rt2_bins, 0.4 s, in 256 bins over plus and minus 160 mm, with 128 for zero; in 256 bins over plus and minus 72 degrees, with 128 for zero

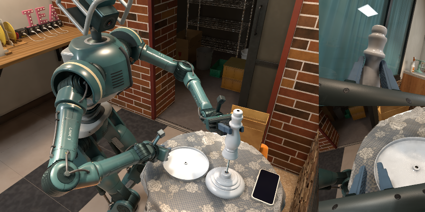R 334 -83 803, 23 81 -54, 96 -28 -1, 24. L 597 -166 1026, 46 -81 37, -87 -50 0, 33. Base. Camera 542 -892 1562, -23 81 -54, 96 27 -1

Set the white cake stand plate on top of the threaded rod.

0 130 129 126 128 128 128 200 128 128 72 129 128 128 200 128 128 128
